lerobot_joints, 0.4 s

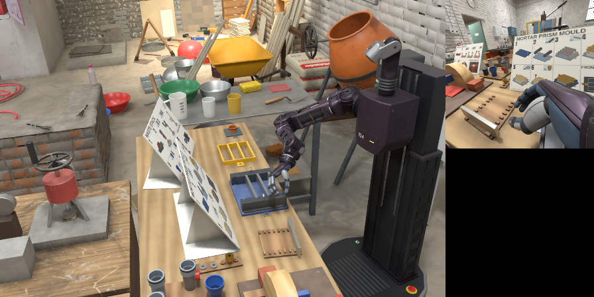R joints 55 39 -69 118 22 -55 109, 522 15 117, 19 71 -67, 98 -19 7, 17, tips 13 24 104, 17 54 105, 3 54 105, -10 55 102, -23 56 92. Torso joints 598. Base. Camera 1219 1140 1031, -34 -81 -48, -91 41 -6
{"j1.pos": 55.1, "j2.pos": 39.2, "j3.pos": -69.3, "j4.pos": 117.8, "j5.pos": 22.0, "j6.pos": -55.0, "j7.pos": 108.5, "grip.pos": 21, "thumb_x.pos": 12.8, "thumb_y.pos": 24.2, "thumb_z.pos": 104.1, "index_x.pos": 17.5, "index_y.pos": 54.0, "index_z.pos": 105.1, "middle_x.pos": 3.2, "middle_y.pos": 54.2, "middle_z.pos": 105.2, "ring_x.pos": -10.1, "ring_y.pos": 54.6, "ring_z.pos": 102.2, "little_x.pos": -23.0, "little_y.pos": 55.9, "little_z.pos": 91.9, "t1.pos": 598.0, "forward.pos": 0.0, "left.pos": 0.0, "turn_left.pos": 0.0}

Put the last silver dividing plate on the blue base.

{"j1.pos": 58.5, "j2.pos": 19.6, "j3.pos": -70.8, "j4.pos": 104.1, "j5.pos": 19.4, "j6.pos": -63.3, "j7.pos": 111.3, "grip.pos": 22, "thumb_x.pos": 12.8, "thumb_y.pos": 24.3, "thumb_z.pos": 104.1, "index_x.pos": 18.1, "index_y.pos": 54.3, "index_z.pos": 105.0, "middle_x.pos": 3.2, "middle_y.pos": 54.1, "middle_z.pos": 105.2, "ring_x.pos": -10.0, "ring_y.pos": 54.6, "ring_z.pos": 102.2, "little_x.pos": -22.9, "little_y.pos": 56.1, "little_z.pos": 91.9, "t1.pos": 597.3, "forward.pos": 0.0, "left.pos": 0.0, "turn_left.pos": 0.0}
